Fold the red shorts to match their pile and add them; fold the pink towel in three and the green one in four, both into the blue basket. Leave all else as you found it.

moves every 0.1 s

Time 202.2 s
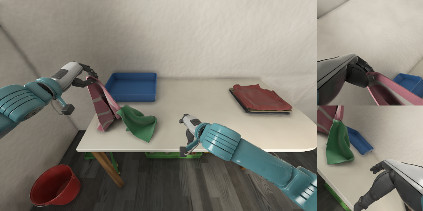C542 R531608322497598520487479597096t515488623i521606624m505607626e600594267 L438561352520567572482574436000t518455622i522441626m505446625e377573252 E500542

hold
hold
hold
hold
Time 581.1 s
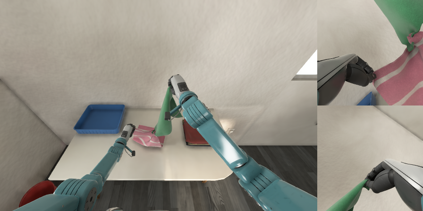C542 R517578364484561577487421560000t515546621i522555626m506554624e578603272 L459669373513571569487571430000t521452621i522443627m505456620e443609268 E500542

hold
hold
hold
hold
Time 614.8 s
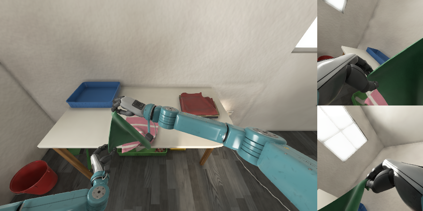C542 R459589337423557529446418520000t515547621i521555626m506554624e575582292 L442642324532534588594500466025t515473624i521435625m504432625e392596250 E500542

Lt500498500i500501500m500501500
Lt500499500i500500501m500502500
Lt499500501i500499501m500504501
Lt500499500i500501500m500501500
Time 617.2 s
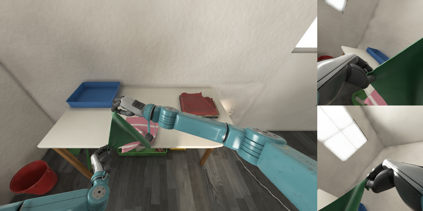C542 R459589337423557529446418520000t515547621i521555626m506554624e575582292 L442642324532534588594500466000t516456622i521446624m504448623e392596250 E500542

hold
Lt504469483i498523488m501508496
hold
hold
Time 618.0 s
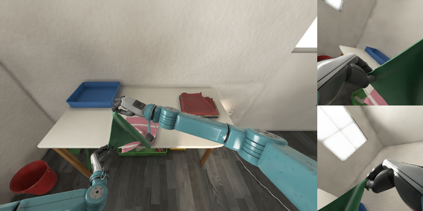C542 R460589337424557530447418521000t515547621i521555626m506554624e576582292 L442642324537534586592500460000t516456622i521446625m504448623e391595249 E500542

R514499501500507499500 L499496506499513500500t504468482
R515498500500507500500 L500495506499514500500
R516499500500507500500 L501494506499515501500
R516499501500507500500 L501494506499515501500i498525487
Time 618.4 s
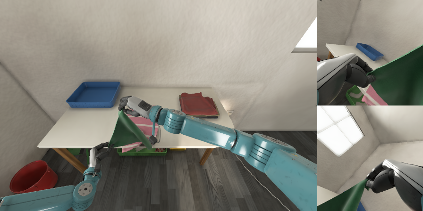C542 R467588338428558538449419527000t515547621i521555626m506554624e580585289 L443639326554536576582501442000t516456622i521445625m505448624e385588250 E500542

R516500501500507500500 L501494507499514500500e487481504
R516500500500507500500 L502493507499514500500
R517500500500507499500 L502492507499515501500
R518500499500507499500 L503493506499515501500
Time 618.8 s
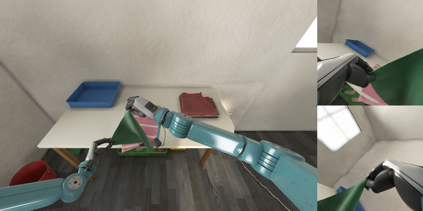C542 R474588338433559545451419532000t515547621i521555626m506554624e585589284 L445636329568538563568500427000t517456622i522446625m506447624e380581251 E500542

R518500499499507499500e513503492 L503492506499513502500
R519500499499508499500e512502493 L505490507498512504500
R520500500499508499500 L506489507497512505500
R520501500499508499500 L508489507497512506500
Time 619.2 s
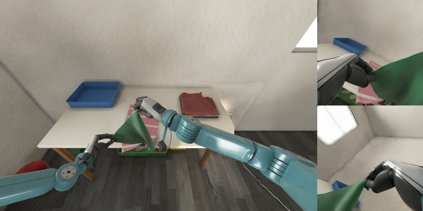C542 R482588338439560551454420539000t515547621i521555626m506554624e590590281 L447633331576544549554501416000t517456622i522446625m506447624e377575252 E500542

R521502499498508498500 L509488507497512506500
R522502499498509498500 L510487507497512505500
R521502499499508499500 L510487507497512505500
R521502500499508499500 L511488506497512506500
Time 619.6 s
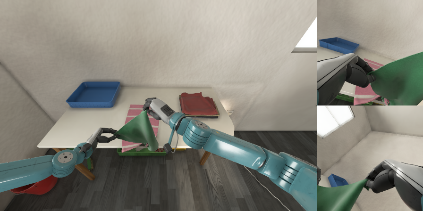C542 R492589338446562557458422546000t515547621i521555626m506554624e595591276 L452628333579552533538501408000t517456622i522446625m506447624e375569255 E500542

R520502500499508498500 L511488506497512506500
R519502500499508498500 L510489505498512506500
R518502500498507499500 L509490503503512507500
R517503500498507499500 L509490502508511508500
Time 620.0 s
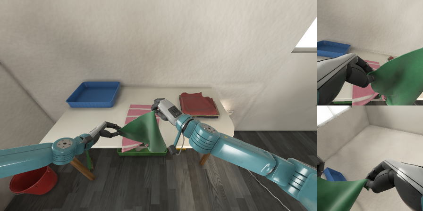C542 R500590338454565561461424552000t515547621i521555626m506554624e599592272 L456623334578559520521505402000t517456622i522446625m506447624e375564259 E500542

R516503499498506499500e509497495 L509491501511511509500
R516503499497506498500e509496496 L509491502512512510500
R517504499497506498500e508497495 L509492502512512510500
R516505499497506498500 L509492501512511509500
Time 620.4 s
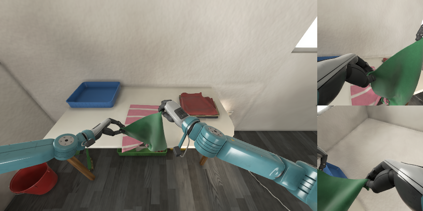C542 R507592337461568562464427558000t515547621i521555626m506554624e603592270 L459620335572567518503524403000t517455622i522446625m506447624e376563261 E500542

R515505499498505499500 L509492501512511509500
R515506499498505499500 L509492501512511509500
R515506499498506499500 L509493501512511509500
R515506499497506498500 L509493501512512509500
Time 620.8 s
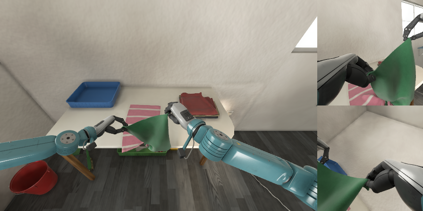C542 R514594337467571563468429563000t515547621i521555626m506554624e605592267 L463617335566572520483540410000t517455622i522446625m506448624e377563262 E500542

R514506499497506498500 L509493500512512510500
R514506499498506499500 L509493500512511510500
R514507499498506499500 L510493500512511509500
R514507499497506498500 L510494499512511509500
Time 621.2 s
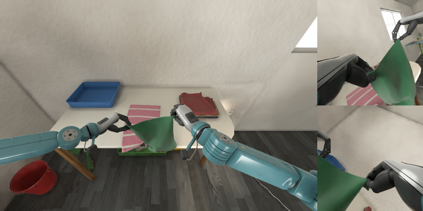C542 R520597337474573563472432568000t515547621i521555626m506554624e607592264 L467615336559578522463551422000t517455622i522446625m506448624e378562265 E500542

R512507499497505499500 L511494499509504507500
R511506499498504499500 L510494499505495506500
R511506499498504499500 L507495499504489506500
R512507500497505499500e504498498 L507496499504487507500
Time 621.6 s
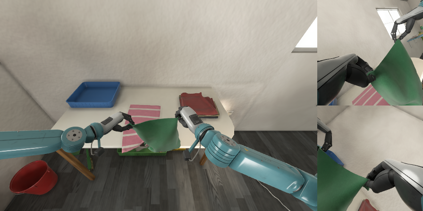C542 R525600336479576561475435572000t515547621i521555626m506554624e609592262 L470613336549580534464554424000t517455622i522446625m506448624e380555271 E500542

R512509499497506499500e504498498 L509496498504485508500
R513510499497506499500e503500496 L510496498504485508500
R513510499496506499500 L511496499504485508500
R513511499496506499500 L511496499504485508500
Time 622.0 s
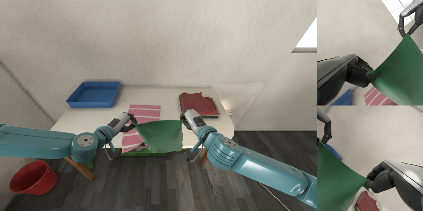C542 R531604336485579559481439577000t515547621i521555626m506554624e610592260 L474611336531583547474555421000t517455622i522445625m506448624e386553280 E500542

R512510499497506499500 L513496498504485508500e525513522
R510509499498505499500 L514496498504488506500e516538505
R507507499498503499500 L507497499503490505500e507554487
R506506500498503500500t505529483 L500499501502491505500e507542488
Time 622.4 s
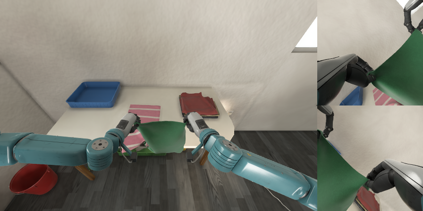C542 R535608335489581557485442580000t515547621i521555626m506554624e611592258 L477610335515583554483556419000t517455622i522445625m506448624e393567282 E500542

R505505500499503500500 L501498501502493504500
L503499500502496502500
hold
hold
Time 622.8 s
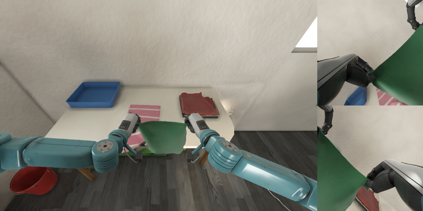C542 R536609335490582557486442580000t515547621i521555626m506554624e611593258 L477609335510582556485557419000t517455622i522445625m506448624e396572282 E500542

hold
hold
hold
hold
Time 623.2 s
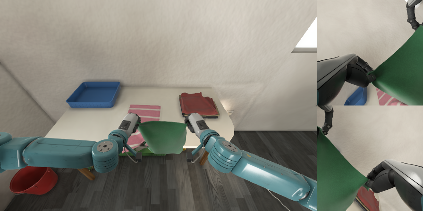C542 R536609335490582557486442580000t515547621i521555626m506554624e611593258 L477609335510582557485557420000t517455622i522445625m506448624e396572282 E500542

hold
hold
hold
hold
hold
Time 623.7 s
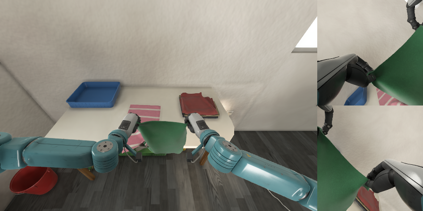C542 R536609335490582557486442580000t515547621i521555626m506554624e611593258 L477609335510582557485558420000t517455622i522445625m506448624e396572282 E500542

hold
hold
hold
hold
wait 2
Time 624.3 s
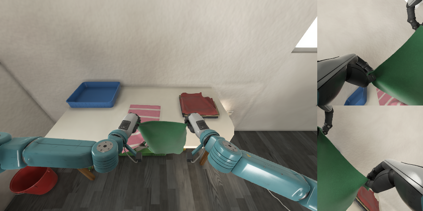C542 R536609335490582557486442580000t515547621i521555626m506554624e611593258 L477609335510582557485558420000t517455622i522445625m506448624e396572282 E500542

hold
hold
hold
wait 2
Le499509495
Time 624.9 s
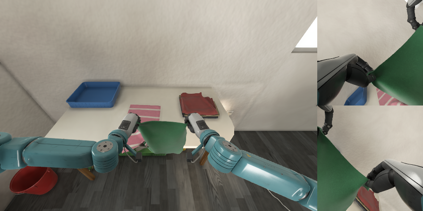C542 R536609335490582557486442580000t515547621i521555626m506554624e611593258 L477609335510582557485558420000t517455622i522445625m506448624e396572282 E500542

Le499518488
Le499524483
Le501524483
L500500500e502524482
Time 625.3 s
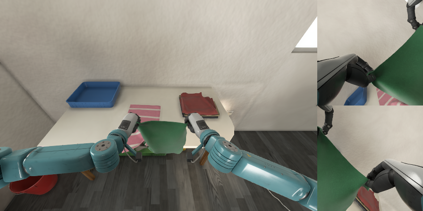C542 R536609335490582557486442580000t515547621i521555626m506554624e611592258 L477609335510582556485557419000t517455622i522445625m506448624e396581276 E500542

Le504524482
Le505524481
L500501500503503498500e499516481
R500500501 L500501501507509496500
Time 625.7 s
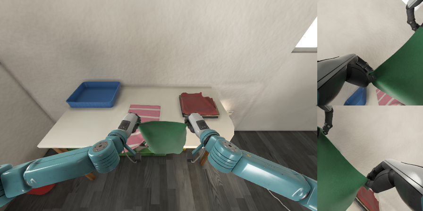C542 R536609335490582557486442580000t515547621i521555626m506554624e611593258 L478609336514580558484560421000t517455622i522445625m506448624e397590268 E500542

R499501502 L499501502509513495500
R499501503 L499502502509515495500
R499501503 L500502501510515494500
R500501502 L500502501510515494500
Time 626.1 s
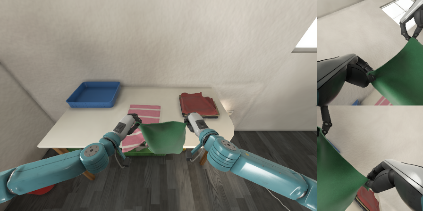C542 R536610336490582557486442581000t515547621i521555626m506554624e611593258 L478610336532570564473572435000t517455622i522446625m506448624e390587262 E500542

R500501502 L500502502510515495500
R500501502 L499502503510515495500
R500501502 L500502502509514495500e500509486
R500500502 L500502501507512496500
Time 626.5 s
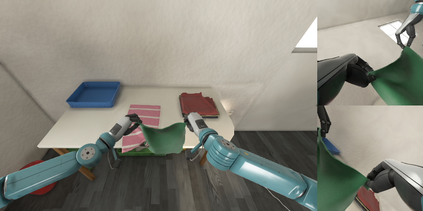C542 R536610337490582557486442580000t515547621i521555626m506554624e610593258 L479610337550558564467581452000t517455622i522446625m506448624e388588256 E500542

R500500502 L500502502506510496500e504510492
R500501502 L499503503506510496500
R500501502 L500503504508512496500
R500501503 L501501503507514496500
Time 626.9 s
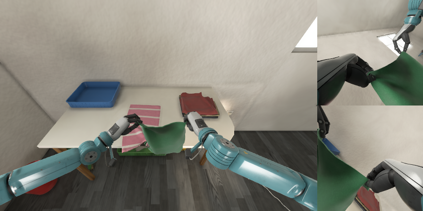C542 R536610338490582557486442580000t515547621i521555626m506554624e610593259 L479611339563549560465587466000t517455622i522446625m506448624e388588257 E500542

R500501503 L502501502503516498500
R500502503 L501501503500516500500
R501502503 L500501505499516502500
R501502503 L501501505499516502500
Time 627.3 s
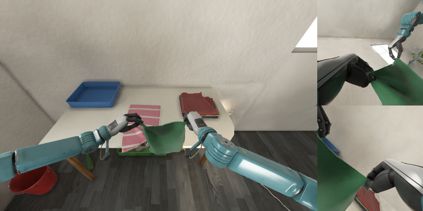C542 R536611339490582557486442580000t515547621i521555626m506554624e610593259 L480611340575549545458587476000t517455622i522446625m505449623e388578268 E500542

R501501503 L502501505499516502500
R501501503 L502501505499515501500
R501502503 L501501505499515502500
R501502503 L501501505498515502500
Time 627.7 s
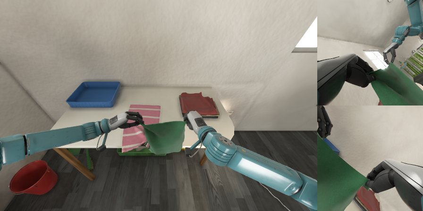C542 R536612340490582557486442580000t515547621i521555626m506554624e610593259 L481612341582551527451586485000t517455622i522446625m505449623e392572278 E500542

R502501503 L500501506498515502500
R502501503499500500500 L500501505498510502500
R501501503 L501501502497498504500
R501501502499500500500 L501500501496488505500
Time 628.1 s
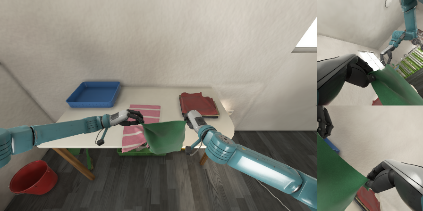C542 R537612342490582556486443581000t515547621i521555626m506554624e610593260 L481612342581556520446583484000t517455622i522446625m505449623e396569283 E500542

R501501502499500500500 L500500500495484505500
R502501502 L501500500495483505500
R502501503499500500500 L502500501495483505500
R502501502498500500500 L501500501495483505500
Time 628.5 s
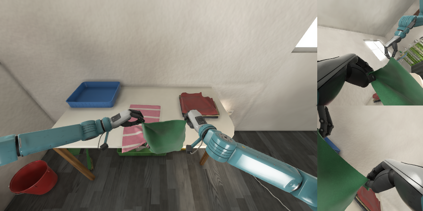C542 R538613343490583555486444582000t515547621i521555626m506554624e610592260 L481613343570563534447577465000t517455622i522446625m505449623e389571276 E500542

R501501502 L501500501495484505500
R501501502499501499500 L502500500495485505500
R502500503 L504500500496486504500
R502501502499500500500 L503500500496486504500
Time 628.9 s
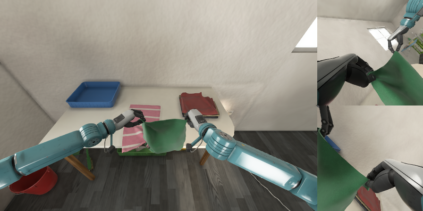C542 R538613344491584554486445583000t515547621i521555626m506554624e610592261 L482613344557570543451571449000t517455622i522446625m506449623e389584265 E500542

R502501502498500500500 L500500501496484505500
R502501502 L498500502496483505500
R502500502499500500500 L497501503495482505500
R502501502499500500500 L499500504495482505500
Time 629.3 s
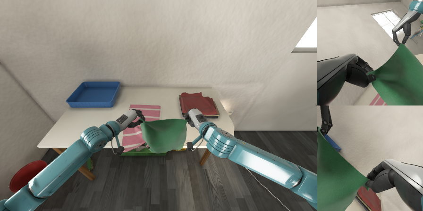C542 R539613344491585552486447584000t515547621i521555626m506554624e610591261 L481613344541577549460563434000t517455622i522446625m506448623e404604252 E500542

R502500502499500500500 L500500503495482505500
R503500502498500500500 L501499503495483505500
R503500502 L502499502495483505500
R502500502 L502499502496483506500e537510499
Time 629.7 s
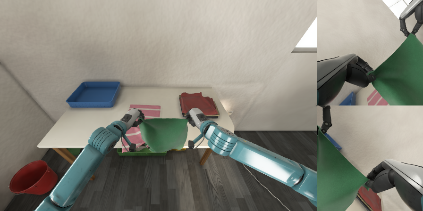C542 R540614345491586550486449585000t515547621i521555626m506554624e611590262 L480614345523583550473555421000t517455622i522445625m506448623e422613247 E500542

R502500502499500499500 L502499502496483506500e529505504
R502500501 L501499502496485505500e521502508
R501501501 L500499501497491503500
hold
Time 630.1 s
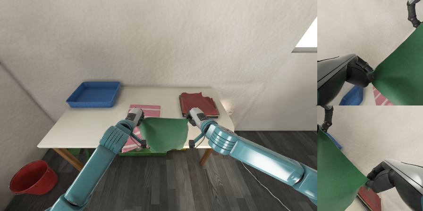C542 R541614346492586550485450585000t515547621i521555626m506554624e611589262 L480614346509587549484550415000t517455622i522445626m506448624e431615249 E500542

hold
hold
hold
hold
hold
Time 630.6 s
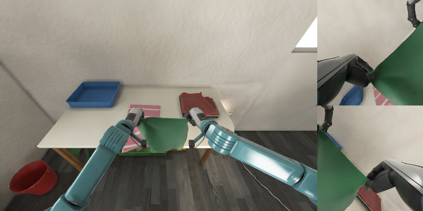C542 R541614346492586550485450585000t515547621i521555626m506554624e611589262 L480614346509587549484550415000t517455622i522445626m506448624e431615249 E500542

R500500501499500500500 L500500501
R501501506 L501501507e495496509
R502502512498500500500 L502502512498500500500e492493517
R502503515 L502503515e495493519
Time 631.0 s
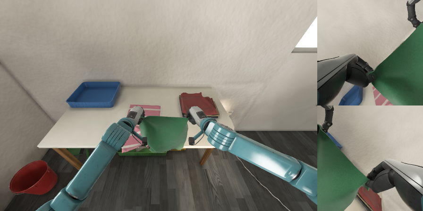C542 R541614349492587548485451586000t515547621i521555626m506554624e611589264 L481614349509587548484549414000t517455622i522445626m506448624e429614253 E500542

R501503515498501500500 L501503515498500500500e501495515
R502502514498501500500 L502502515498500500500e504495513
R502501515498500499500 L502502515498500500500e504494514
R502503515498500499500 L502503515498500500500e498492516
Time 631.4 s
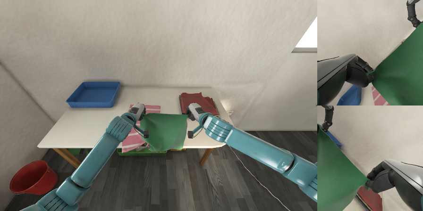C542 R542616355492589546485454587000t515547621i521555626m506554624e609588267 L481616355509589545484546413000t517455622i522445626m506448624e430611259 E500542

R501503515498500500500 L502503515498500501500e494491518
R501503515498500500500 L501503515498500501500e497491517
R502502515498500500500 L502502514498500500500e502493514
R502502515498500500500 L502502515498500500500
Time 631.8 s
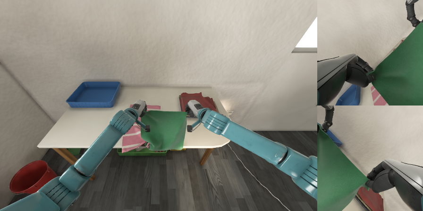C542 R543617361493590543485456589000t515547621i521555626m506554624e606587271 L482617362508590543484543411000t517455622i522445626m506448624e429608266 E500542

R502503515498500499500 L502502515498500500500
R502503515498500499500 L502502515498500500500e501491514
R501502514498500500500 L501503514e496489516
R501501508 L500502509e495492511
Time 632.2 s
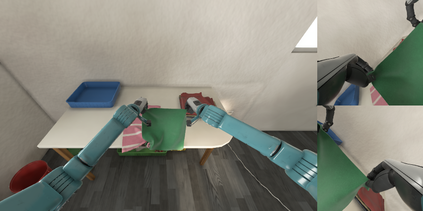C542 R543618367493591540485459590000t515547621i521555626m506554624e604585275 L483618368508591540484541410000t517455622i522445626m506448624e430604272 E500542

hold
L500499499500500500500
L500499499
hold
hold
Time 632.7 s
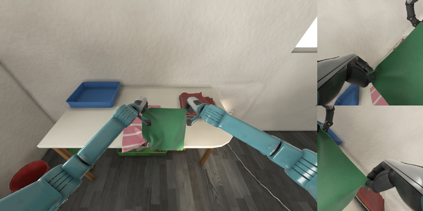C542 R543618367493591540485459590000t515547621i521555626m506554624e604585275 L483618368508591540484541410000t517455622i522445626m506448624e429603273 E500542

hold
R500500500
hold
R499500499 L499500499 B501500500
R499500497 L499500497 B503499500
R498500495 L498500496 B505498500
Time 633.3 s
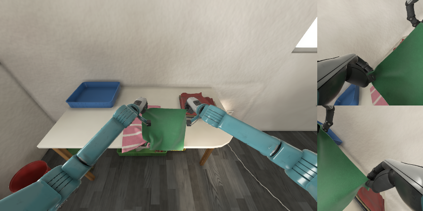C542 R543618367493591540485459590000t515547621i521555626m506554624e604586275 L483618367508591540484541410000t517455622i522445626m506448624e429604272 E500542

R497500494 L497500494 B506497500
R497501492 L496500492 B508496500
R496500490e502499498 L495501490 B510495500
R495500489 L495500489 B511494500
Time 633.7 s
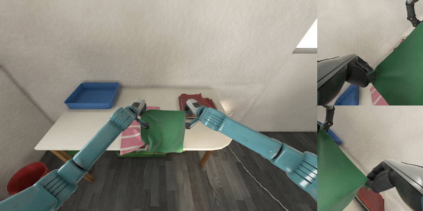C542 R541618363493591541485459590000t515547621i521555626m506554624e604586273 L481618363508591541484541410000t517455622i522445626m506448624e426605269 E500542

R494500488 L494501488 B512494500
R494501486 L494501486 B513494500
R493500486 L493500486 B514494501
R493500486 L493500486 B514494501
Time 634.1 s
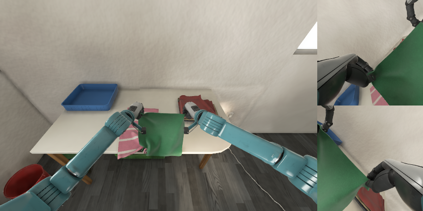C542 R539618357493591541485459590000t515547621i521555626m506554624e605588271 L478618358508591541484541410000t517455622i522445626m506448624e423606265 E500542

R493501486 L493500486 B514493500
R494500485 L494500486 B514493500
R494500486 L494500486 B513494500
R494500487 L494500487 B512495500
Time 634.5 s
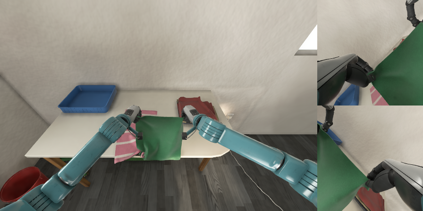C542 R536618351493591540485459590000t515547621i521555626m506554624e604590269 L475618351508591540484541410000t517455622i522445626m506448624e419608260 E500542

R493500488 L493500488 B511495500
R495500489 L495500490 B510495500
R497501491 L497500491 B509496500
R497500493 L497500493 B507497500
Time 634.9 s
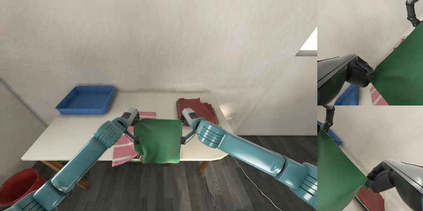C542 R534618347493591540485459590000t515547621i521555626m506554624e604591268 L473618347508591541483541410000t517455622i522445626m506448624e416609257 E500542

R497499495 L497500495 B505497500
R498499497 L498500497
R500500498 L500500498 B501500500
hold
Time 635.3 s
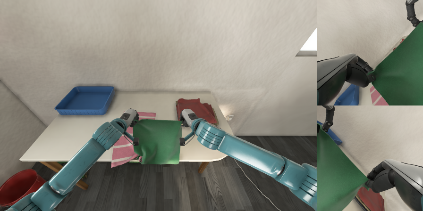C542 R533618346493591540485459590000t515547621i521555626m506554624e604591268 L473618346508591540484541410000t517455622i522445626m506448624e416609256 E500542

R499500500
hold
hold
hold
